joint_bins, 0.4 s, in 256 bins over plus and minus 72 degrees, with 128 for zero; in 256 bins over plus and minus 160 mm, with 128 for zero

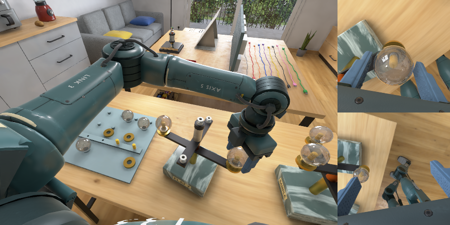R joints 158 85 -131 109 -76 115 -103, 330 -441 371, -1 -1 -100, -78 -62 1, 110. L joints 90 14 -95 95 -91 85 34, 420 -11 182, 0 0 -100, -74 -67 0, 66. Torso joints 445. Base. Head 28 42. Camera 103 39 580, 66 35 -67, 47 -88 0

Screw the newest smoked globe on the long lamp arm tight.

128 128 128 128 128 128 128 255 127 128 129 127 128 129 209 153 128 128 128 128 128 128
